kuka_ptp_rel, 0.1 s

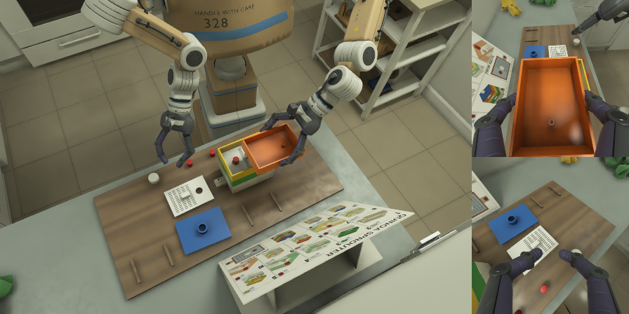R joints 127 13 -134 120 -71 -15 -47, 461 -290 141, 54 -35 -77, -55 -84 0, 25, tips 0 -20 146, 0 21 146. L joints 117 8 -137 71 1 36 -161, 525 -15 197, 10 -70 -71, -99 -16 1, 93, tips 0 56 146, 0 -54 147. Torso joints 509. Base. Camera 960 -238 988, -47 13 -87, 27 96 -1

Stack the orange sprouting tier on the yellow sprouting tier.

R: GRIP(24.8)
L: PTP_REL {A1 0.73, A2 -1.85, A3 0.63, A4 0.99, A5 -1.12, A6 -1.58, A7 1.26}
L: GRIP(78.7)
